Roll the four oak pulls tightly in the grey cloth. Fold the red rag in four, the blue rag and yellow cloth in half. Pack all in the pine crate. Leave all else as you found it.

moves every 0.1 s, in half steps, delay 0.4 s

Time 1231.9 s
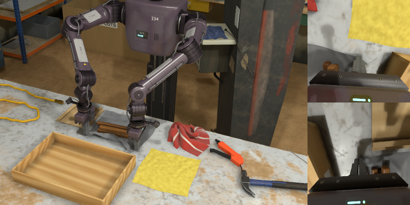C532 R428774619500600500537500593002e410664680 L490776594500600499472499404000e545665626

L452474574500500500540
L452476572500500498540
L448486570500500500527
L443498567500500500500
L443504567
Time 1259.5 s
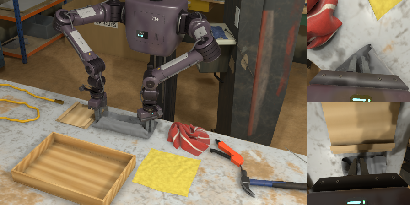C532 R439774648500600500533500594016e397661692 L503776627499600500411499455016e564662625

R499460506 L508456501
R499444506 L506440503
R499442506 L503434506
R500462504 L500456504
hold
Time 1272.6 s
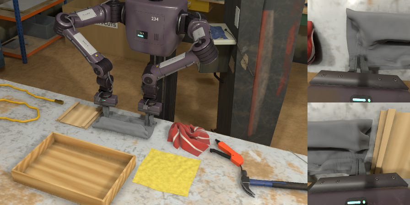C532 R448777658500600500402500522000e397664691 L504777644499600501406499534002e562664625

hold
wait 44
R500490502 L500490502
R500480502500500500524 L500482502500500500524
R504476500 L500478502
R508478499 L502478502
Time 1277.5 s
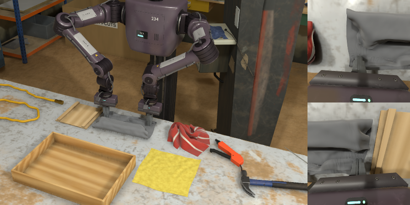C532 R448777658500600500402500522000e398664691 L504777644499600500406499534000e562664625

R508486499 L502486502
R504494500
hold
hold
hold
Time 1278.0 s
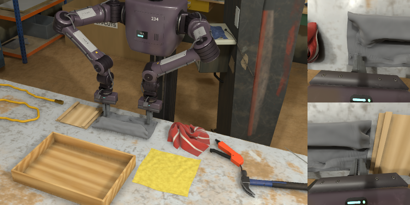C532 R449773658500600500402500522012e397662691 L504773644499600500406499534000e563662625

hold
hold
R500512504500496500500 L504512500
R499524506500494500500 L506524495500500498500
R498526504500496500500 L506524497
R498520502 L502518500
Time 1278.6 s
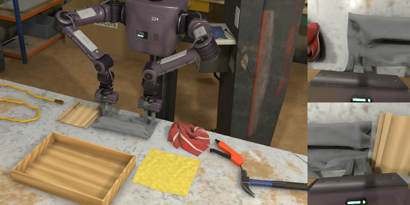C532 R449772658500600500402500522024e397662691 L504772644499600500406499534024e563662625

R500510502
L500502502
hold
hold
R502502502500500500496 L500502502500498500496
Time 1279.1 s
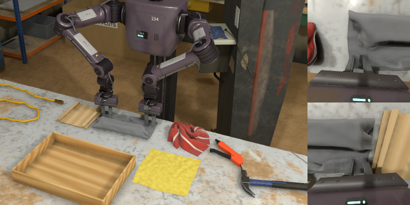C532 R449777658500600500402500519024e398665690 L504777643500600500406500534024e562665625

hold
hold
hold
hold
hold
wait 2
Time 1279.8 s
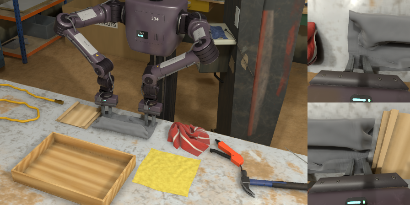C532 R449777658499600500402499519020e398665690 L504777643500600500406500533020e562665625

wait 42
R500504502500500498496 L502502502500502500496
hold
hold
hold
hold
R502502504500500500497
hold
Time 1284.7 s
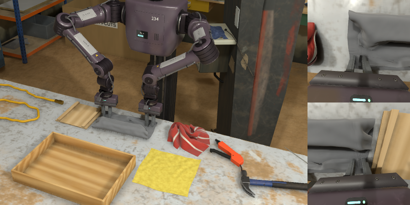C532 R449777658500600500402500519019e398665690 L504777643500600500406500534020e562665625

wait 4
R500504502500500500503
hold
hold
hold
R502502502500500500497
hold
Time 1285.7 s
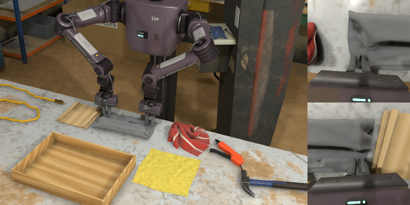C532 R449777658500600500402500519014e398665690 L505777643500600500406500534016e562665625

hold
R500502502500500498509
hold
R500504504500500500500
hold
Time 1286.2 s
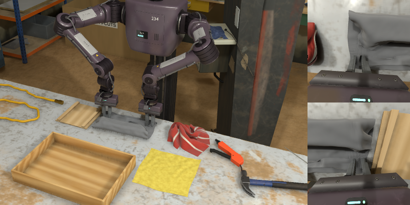C532 R449777658500600500402500519016e398665690 L504777643500600500406500534016e562665625

hold
hold
hold
hold
hold
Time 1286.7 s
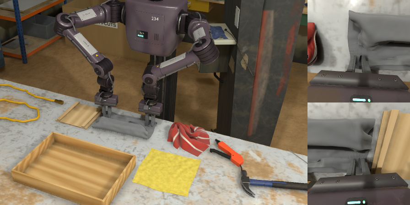C532 R449777658500600500402500519016e398665690 L505777643500600500406500534016e562665625

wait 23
R500502502500500500496 L500504502500498500496
hold
hold
hold
L500502502500500500497
hold
R502504502500500500497 L500504502500502502497
hold
R500502504500500500497 L502502502500500500497
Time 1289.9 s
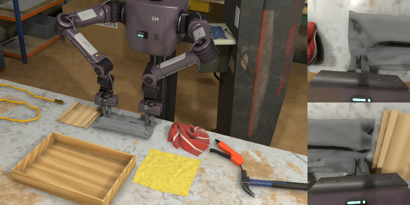C532 R449777658500600500402500519012e398665690 L504777643500600500405500533010e562665625

hold
R500504502500500500497
hold
hold
R498502502500500500506 L502504502500500500506
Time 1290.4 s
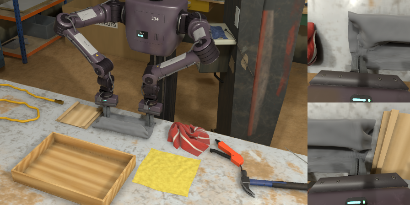C532 R449777658500600500402500519003e398665690 L504777643500600500406500533002e562665625

hold
hold
hold
hold
hold
hold
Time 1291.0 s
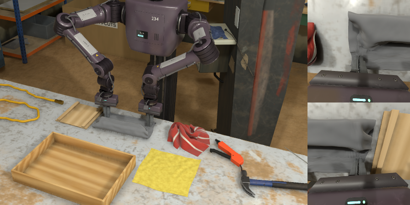C532 R449777658500600500402500519002e398665690 L504777643500600500406500533002e562665625

R500488504 L502488502
R500474504500502500500 L502474504
R502466504 L500466504
R503464506502502500500e498476502 L500464502500500500500e502490498
R500464502500504500500 L500462498e506476501
R500466496 L499462494e508470501
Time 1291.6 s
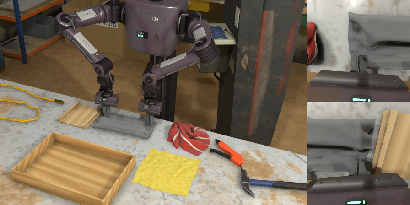C532 R449775658500600499402500519002e397663691 L504775643500600500406500533002e563663625

R499468494500502500500 L499464492e508474501
R497468494502504500500 L497464490
R497468494 L497464490
R497470494500502502500 L497464490
R499470490 L496466486
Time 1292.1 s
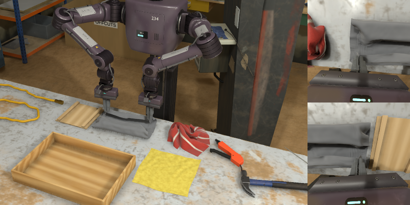C532 R449765658500600500402500522002e396657692 L504765642499600500406499533002e565657626

R496470484500504500500 L494468483
R494472481 L494470481
R494472481500504500500 L494470479
R494472481 L492468479
R494474481500502500500 L491470477
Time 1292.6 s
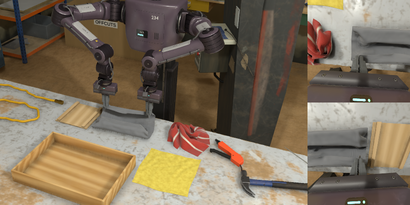C532 R448757655500600500403500524002e396653693 L502755638499600500406499533002e567652626

R491480475500504500500 L488478469
R488486465498506500500 L485486459
R487490461500504500500 L483490456
R487492461500504500500 L483492456e482496500
R488502463 L485502457e480498500
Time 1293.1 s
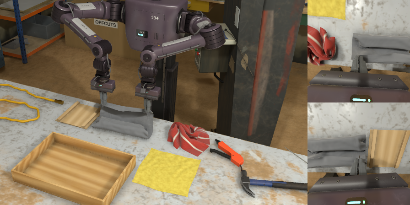C532 R446750648500600500404500528002e397650693 L500748631500600500406500533002e567648627

R488512467 L486514463e478504499
R488516469 L486518465
R489516471e516504482 L488518467
R494510483 L494512481
hold
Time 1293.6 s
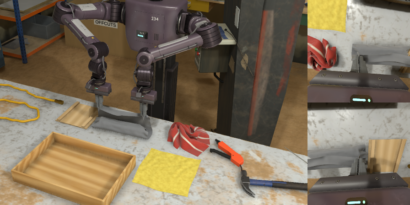C532 R443750638500600500405500530002e399650691 L496748619500600500406499533002e564647627

L502498502
hold
hold
hold
hold
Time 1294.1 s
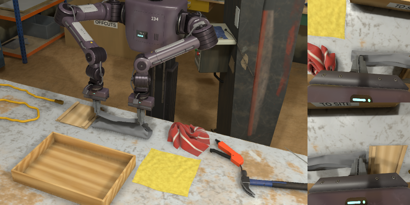C532 R441753633500600500405500530002e401651688 L494751614500600500406500533002e560649626

L500500500
hold
hold
hold
R497512492 L499514494
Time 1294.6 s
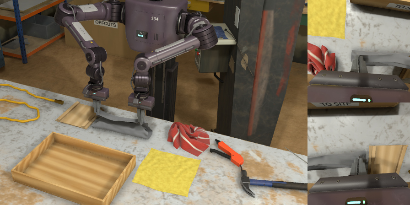C532 R441753633500600500405500530002e402651688 L493751613500600500406500533002e559649626

R494524483500502500500 L494530485
R494530479 L492536479
R495530478500502500500 L492534479500500502500
R498530486 L495534489
R499528494 L497532494
R500528498 L500532498
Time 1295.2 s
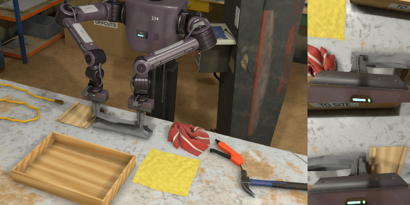C532 R440756631500600500405500531002e403654685 L492755611500600500406500533002e556652626

R500528498 L500530498
R500524502 L500528502
R501520506 L503524506
R503518508 L503522510
R505518509 L503522512
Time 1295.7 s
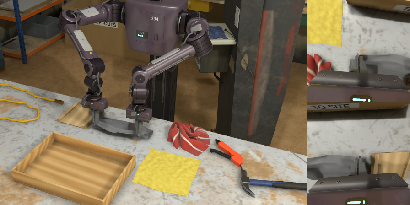C532 R439765627500600500405500532002e406659683 L491765608499600501406499533002e554658625

R506520513 L506524517
R504520518 L508522521
R502512514 L508512515
L503504508
hold
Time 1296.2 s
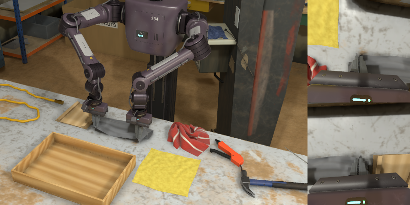C532 R440771628500600500405500532002e406662682 L492772609499600500406499533002e553662625

hold
hold
R500504502 L500502498
R500510500 L500506496
R498514500 L500510496
R498514500 L500510496
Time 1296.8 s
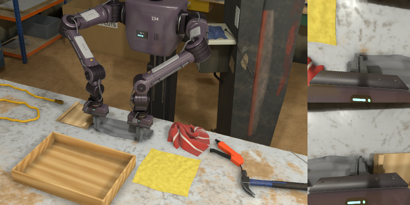C532 R440773630500600500405500532002e406663683 L493775612499600500406499533002e554663625

R500508502
L500500500
hold
hold
hold
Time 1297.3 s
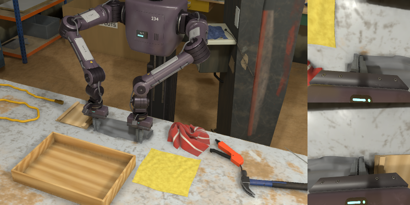C532 R440777630500600500405500532002e406665682 L492777610499600500406499533002e552664625

R498500496 L500498498
R497500490 L497498494
R497500488 L497500490
R497498490 L499500490
R498498496
hold
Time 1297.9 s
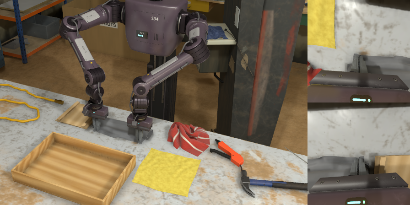C532 R439777629500600500405500532002e407666682 L492777610499600500406499533002e552664625

L500498502
hold
hold
hold
hold
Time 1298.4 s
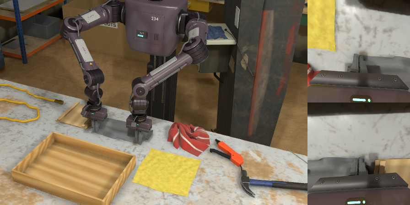C532 R439777627500600500405500532002e408666681 L491777608499600500406499533002e551665625

hold
R500502502498500500490 L502500502500500500490
R500504502500500500510 L502504502500500500510
hold
hold
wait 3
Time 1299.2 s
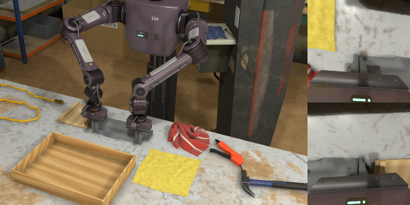C532 R439777627500600500405500532004e408666681 L491777608499600500406499533002e551665625

hold
hold
hold
hold
hold
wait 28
